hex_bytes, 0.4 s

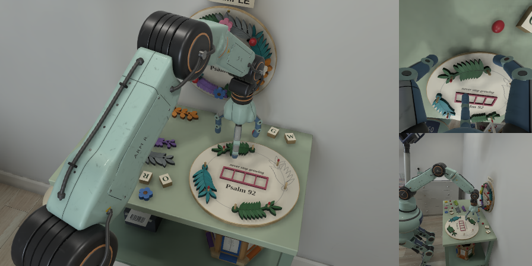R 139 761 823, 1 100 0, 80 0 -60, 114, tips 0 -65 147, 56 33 147, -56 32 146. Base. Camera 812, 3 67 74, 100 -4 0

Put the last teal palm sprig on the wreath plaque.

6F53837348027F2548325800800800800800800800800800800800800
